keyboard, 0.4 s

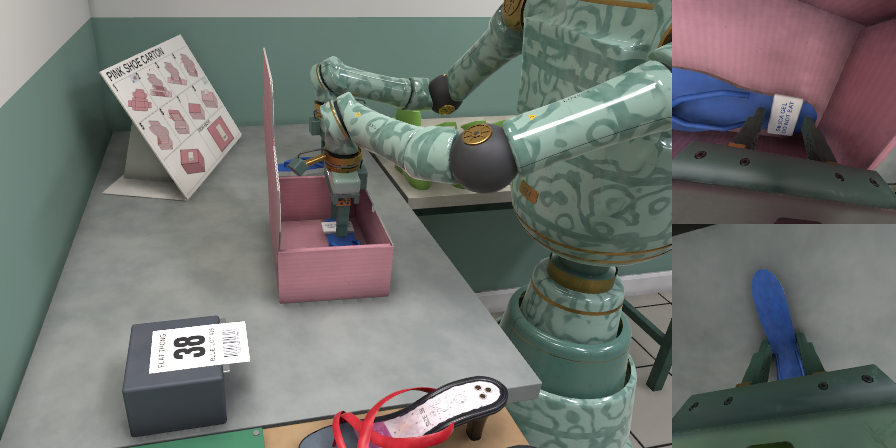R -4 519 1279, 0 100 -1, 25 -1 -97, 35. L 21 502 946, -1 99 10, -16 -11 98, 52. Base. Camera 534, 1 47 88, 100 -3 0

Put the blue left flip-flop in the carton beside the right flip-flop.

R> r29 x9 L> r24
